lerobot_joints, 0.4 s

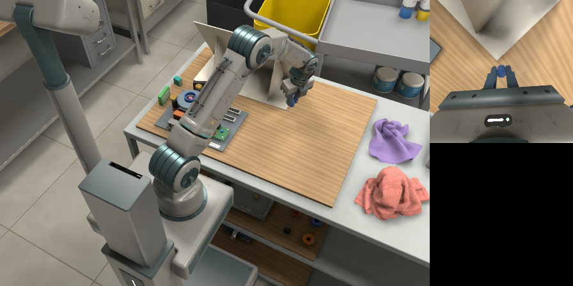R joints 15 48 -2 84 14 45 -78, 649 -136 72, 9 12 -99, 79 -61 0, 19. Torso joints 524. Base. Camera -467 -446 1180, 55 33 -77, 48 -88 -3
{"j1.pos": 14.6, "j2.pos": 47.9, "j3.pos": -2.2, "j4.pos": 84.4, "j5.pos": 13.8, "j6.pos": 45.4, "j7.pos": -78.1, "grip.pos": 18, "t1.pos": 524.3, "forward.pos": 0.0, "left.pos": 0.0, "turn_left.pos": 0.0}

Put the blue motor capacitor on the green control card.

{"j1.pos": 16.1, "j2.pos": 36.9, "j3.pos": 2.0, "j4.pos": 103.9, "j5.pos": 11.9, "j6.pos": 38.5, "j7.pos": -86.8, "grip.pos": 9, "t1.pos": 524.2, "forward.pos": 0.0, "left.pos": 0.0, "turn_left.pos": 0.0}
